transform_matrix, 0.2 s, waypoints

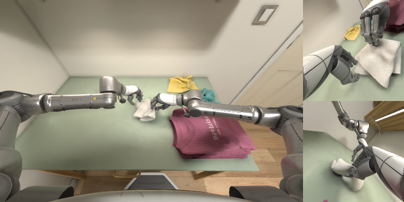R 520 -18 817, 11 52 -84, 18 83 54, 0, tips 18 47 133, 19 63 136, 6 59 135, -11 54 131. L 579 98 810, 5 -6 -100, -70 71 -7, 32, tips 15 -27 134, 25 -75 135, 6 -75 135, -11 -76 131. Base. Head 0 49. Camera 133 0 1328, 66 0 -75, 0 -100 0
right matrix: -0.977 0.178 0.114 0.520 0.212 0.825 0.524 -0.018 -0.001 0.536 -0.844 0.817; gripper: 0.000; thumb: 0.018 0.047 0.133; index: 0.019 0.063 0.136; middle: 0.006 0.059 0.135; ring: -0.011 0.054 0.131
left matrix: -0.712 -0.700 0.047 0.579 -0.702 0.710 -0.055 0.098 0.005 -0.073 -0.997 0.810; gripper: 0.032; thumb: 0.015 -0.027 0.134; index: 0.025 -0.075 0.135; middle: 0.006 -0.075 0.135; ring: -0.011 -0.076 0.131
base: 0.000 0.000 0.000
head: 0.000 0.851

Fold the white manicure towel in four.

right matrix: -0.978 0.176 0.115 0.520 0.210 0.824 0.526 -0.018 -0.002 0.539 -0.843 0.817; thumb: 0.022 0.077 0.117; index: 0.021 0.041 0.127; middle: 0.006 0.050 0.130; ring: -0.011 0.056 0.132
left matrix: -0.585 -0.811 0.003 0.581 -0.811 0.585 -0.004 0.078 0.001 -0.005 -1.000 0.784; middle: 0.006 -0.075 0.134
head: -0.003 0.851
